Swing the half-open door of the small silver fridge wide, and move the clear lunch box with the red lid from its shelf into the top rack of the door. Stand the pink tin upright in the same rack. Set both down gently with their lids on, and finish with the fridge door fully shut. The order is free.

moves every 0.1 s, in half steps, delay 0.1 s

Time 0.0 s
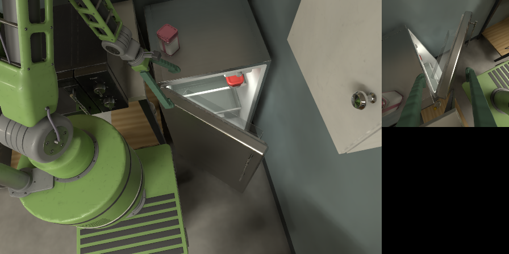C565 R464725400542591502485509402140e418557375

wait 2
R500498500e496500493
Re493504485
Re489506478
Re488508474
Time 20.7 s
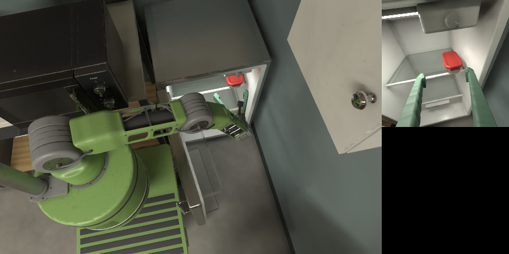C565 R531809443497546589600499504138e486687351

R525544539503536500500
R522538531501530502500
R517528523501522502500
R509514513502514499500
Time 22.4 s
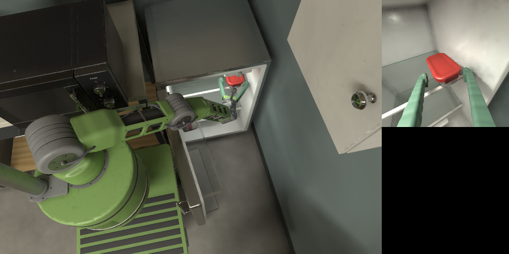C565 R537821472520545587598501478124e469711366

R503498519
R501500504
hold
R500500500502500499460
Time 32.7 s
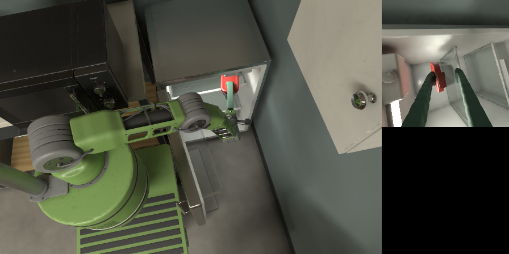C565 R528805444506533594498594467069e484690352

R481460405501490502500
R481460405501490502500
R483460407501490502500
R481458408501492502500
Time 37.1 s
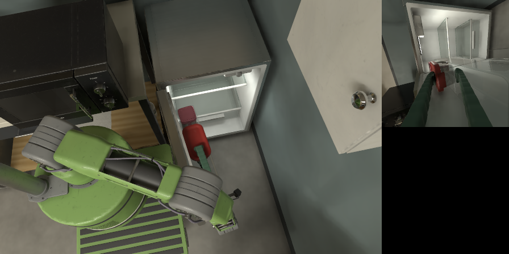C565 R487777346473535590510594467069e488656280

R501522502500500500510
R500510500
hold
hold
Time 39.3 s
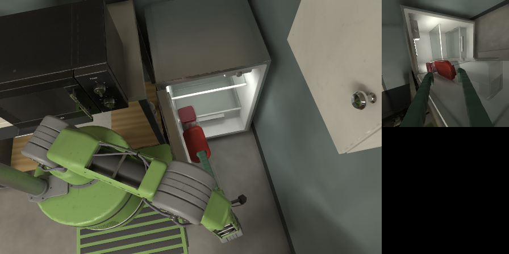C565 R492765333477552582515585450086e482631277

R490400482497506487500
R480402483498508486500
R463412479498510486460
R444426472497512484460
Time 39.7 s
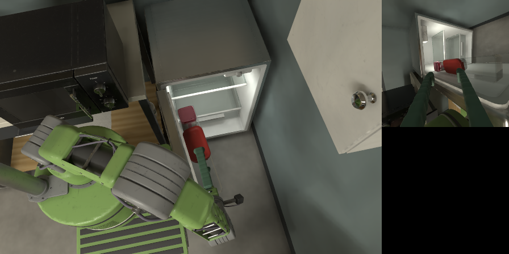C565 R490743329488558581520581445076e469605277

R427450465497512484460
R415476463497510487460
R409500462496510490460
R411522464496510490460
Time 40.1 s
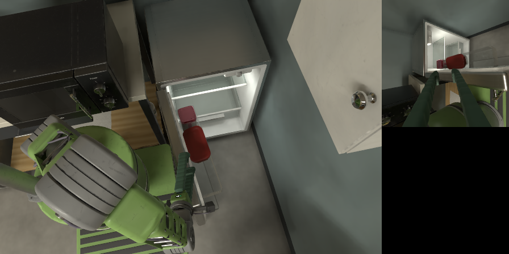C565 R477732323502561579524577441045e450588272

R422546464498510489500
R440568467498510489500
R466588476496508490500
R490596485495506491500
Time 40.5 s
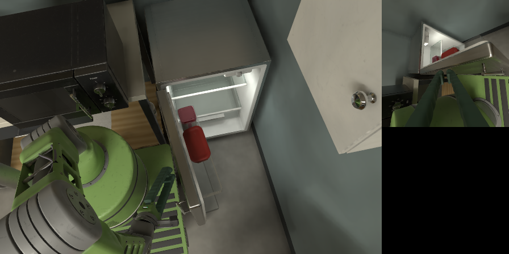C565 R459738315516561578526573437009e439593254

R505584490495506491500
R508562493495504494500
R506534498
hold
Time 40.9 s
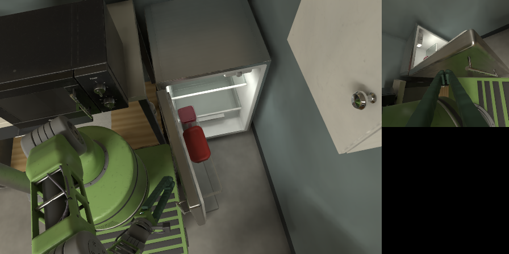C565 R457758311526560575528570434000e441612240

hold
hold
R518500506
R538500510
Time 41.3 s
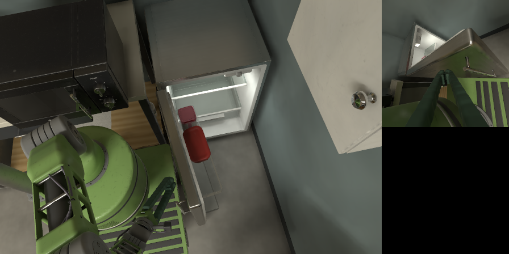C565 R457759311526561575528569434000e442613240

R550502512
R554500514502500499500
R568500518502498499500
R578500523500494500500
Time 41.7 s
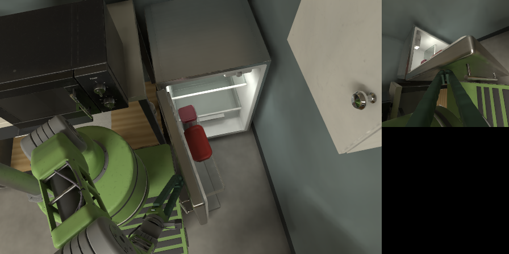C565 R467759314525561575528569434000e451612247

R589500529502494499500
R594500535502494499500
R596500541502494499500
R596500547502494499500
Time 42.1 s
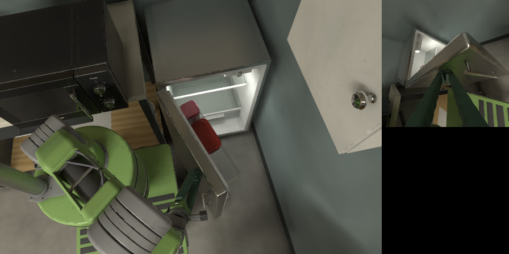C565 R486759321521561577532570436000e464613261

R591500554502494499500
R588500559500494497500
R585498564502494499500
R580500568502494499500
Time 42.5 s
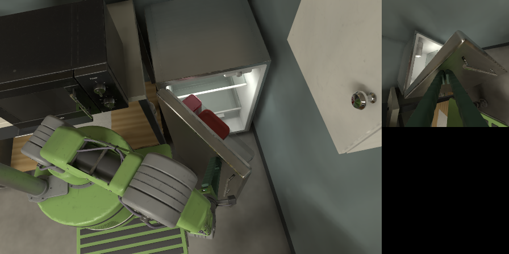C565 R507759333517561578536570438000e475615277

R575500572502494499500
R572500578502494499500
R568500582502494499500
R562500584502494499500
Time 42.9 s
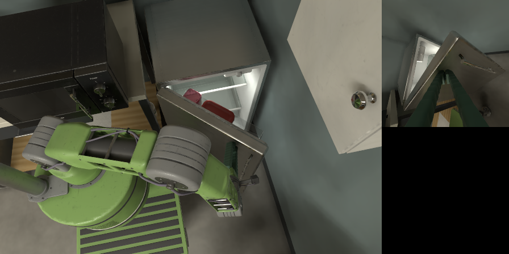C565 R524759349512560579539571441000e483619292

R557500588502494499500
R551500590502492499500
R547500594502492499500
R541500597502494499500
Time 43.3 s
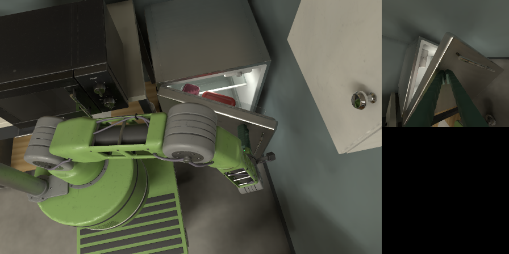C565 R536759369507559580543571444000e488624307

R535500599502494499500
R531500600502494499500
R524500595502494499500
R516500589502496499500
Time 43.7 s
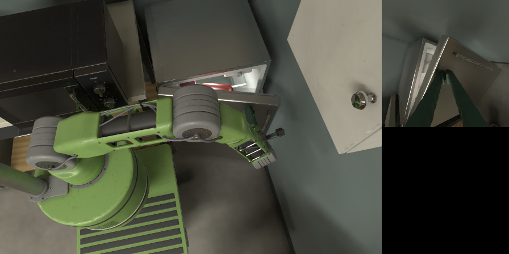C565 R544759391502559581546571447000e490630322

R510500576502496499500
R506498566502496499500
R505500554
R502500546502498499500
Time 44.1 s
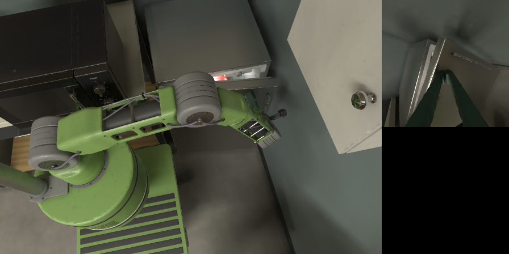C565 R547759407499558581548571449000e490634333

R500500537
R499500533500498500500
R499500527
R500500524500498500500
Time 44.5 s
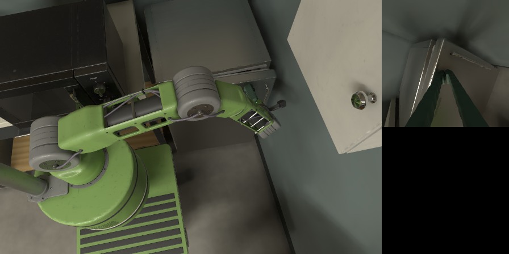C565 R547759418497558581550572451000e490636338

R499500520
R497500518
R499500511
hold
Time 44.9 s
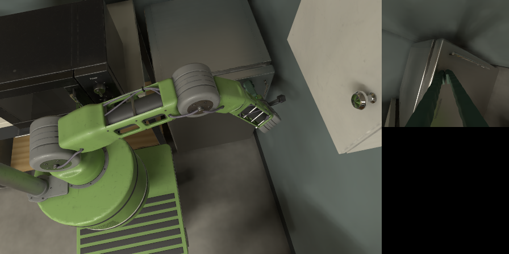C565 R547759422497558581550571451000e489637341

hold
R503498482500500500540
R507494457500500500540
R512486440500500500540
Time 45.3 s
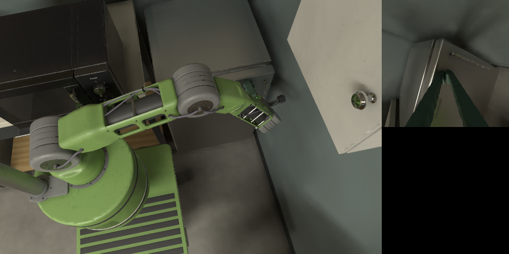C565 R547759421497558582550572451000e490637340

R512480440500500500540
R509478442500498500540
R509474442500498500540
R511474443498500501540
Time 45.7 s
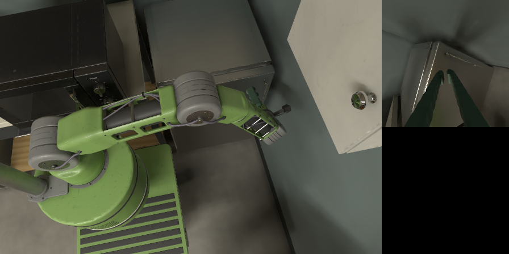C565 R549755408497557582550572452015e490634331

R511476443498500501540
R510476444500500500540
R510476444500500500540
R509476450500498500540
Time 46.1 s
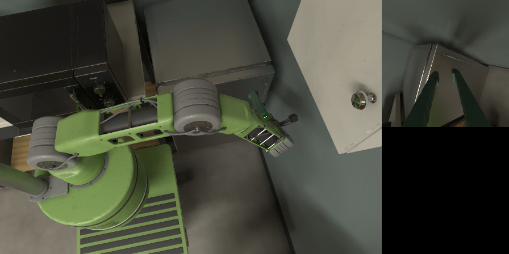C565 R552749395497558582550572451051e490630323

R509480458500498500540
R503490476500500500540
R500498494500500500540
R500500500500500500540
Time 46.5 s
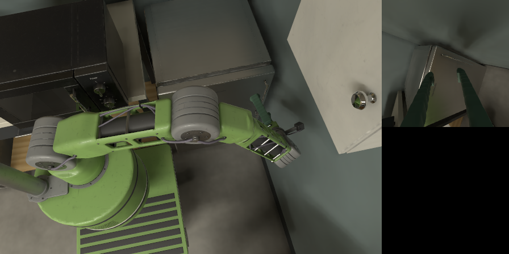C565 R553745386497558582550572451087e490627318

R500500500500500500540
R500500500500500500535
hold
hold
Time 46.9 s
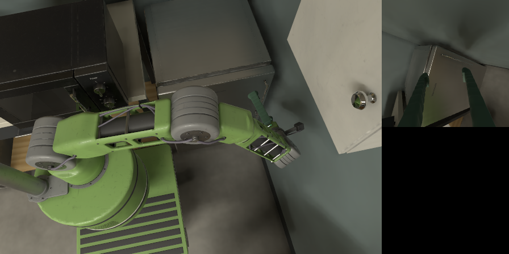C565 R553745386497558582550572451123e490627318

hold
hold
hold
hold
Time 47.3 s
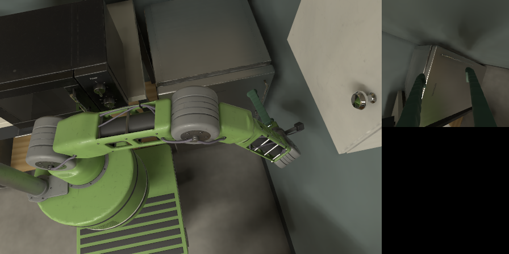C565 R553745386497558582550572451140e490628318

hold
hold
hold
hold
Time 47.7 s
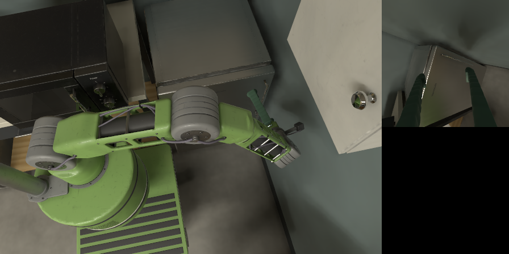C565 R553745386497558582550572451140e490628318

hold
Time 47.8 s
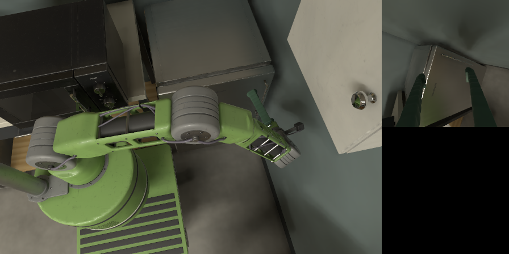C565 R553745386497558582550572451140e490628318

hold
hold
hold
hold
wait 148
done
